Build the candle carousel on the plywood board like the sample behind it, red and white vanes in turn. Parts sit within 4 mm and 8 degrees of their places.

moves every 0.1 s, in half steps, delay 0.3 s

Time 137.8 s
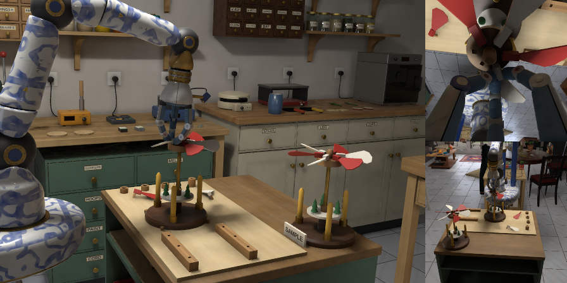C512 R473562563489599494506495400004t500494646i514510646m494502646e408483535

hold
Rt500515491i482487488m519491487
Rt500509495i489492494m511495493
Rt500502499i498499499m502499499
Rt500499500i501500500m499500500
Rt500498500i501500500m499500500
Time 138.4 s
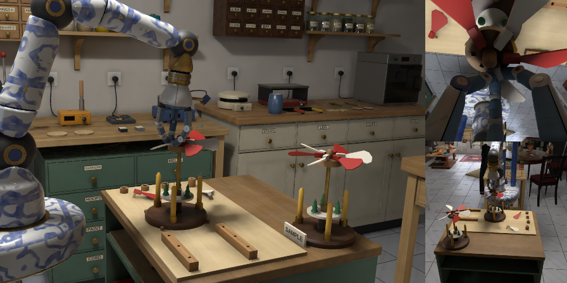C512 R473563563489599494504495400004t500494646i514510646m494502646e408483535

Rt500498500i501501500m499500500
Rt500497500i501501499m499501499
Rt500489500i506503499m493504499
Rt500487500i506502500m493505500
Rt500487501i504501501
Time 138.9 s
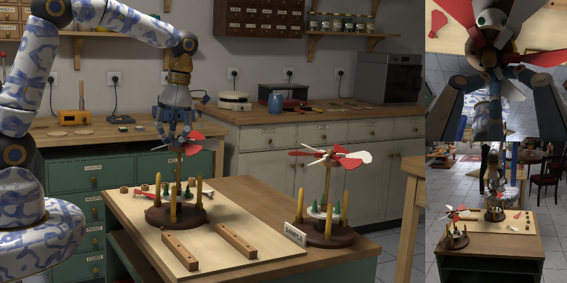C512 R473563563489599494504495400009t500492646i517511647m491504646e408483535

Rt500491501i500499501
R502500499t500493501m498503501
R503498497i498498500
R502496495i497498500
R500490494t500499501i497498500m499501500
